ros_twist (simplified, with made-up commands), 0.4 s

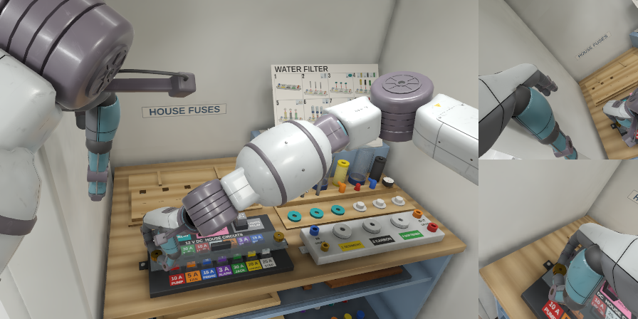R 668 269 54, 1 16 -99, 97 25 5, 9, tips 24 36 133, 27 77 135, 9 55 79. L 574 359 410, 25 9 -96, -97 9 -24, 119, tips 22 14 152, 30 -130 154, 6 -130 154. Base. Camera 132 362 650, 75 -41 -52, -44 -90 7

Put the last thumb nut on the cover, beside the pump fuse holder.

right_twist: {linear: {x: 0.001, y: -0.001, z: -0.001}, angular: {x: 0.00, y: 0.00, z: 0.00}}
right_gripper: {position: 0.011}
right_thumb: {thumb_x: -0.001, thumb_y: -0.012, thumb_z: 0.004}
right_index: {index_x: -0.002, index_y: 0.013, index_z: 0.004}
right_middle: {middle_x: 0.000, middle_y: 0.002, middle_z: 0.000}
left_twist: {linear: {x: 0.000, y: 0.000, z: 0.000}, angular: {x: 0.00, y: 0.00, z: 0.00}}
left_gripper: {position: 0.119}
left_thumb: {thumb_x: 0.000, thumb_y: 0.000, thumb_z: 0.000}
left_index: {index_x: 0.000, index_y: 0.000, index_z: 0.000}
left_middle: {middle_x: 0.000, middle_y: 0.000, middle_z: 0.000}
cmd_vel: {linear: {x: 0.000, y: 0.000}, angular: {z: 0.000}}
